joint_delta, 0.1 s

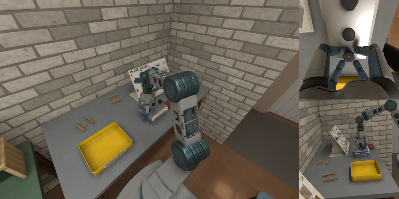R joints 93 -76 21 98 0 62 -153, 429 -279 103, 0 0 -100, -73 69 0, 44, tips 0 -32 157, 31 0 158, 0 32 157, -31 0 157. Torso joints 574. Base. Camera 0 105 704, 55 -51 -66, -69 -73 0

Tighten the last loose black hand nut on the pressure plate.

R499501499502500499380482t500507500i491500499m500491499r508500499 B500500500
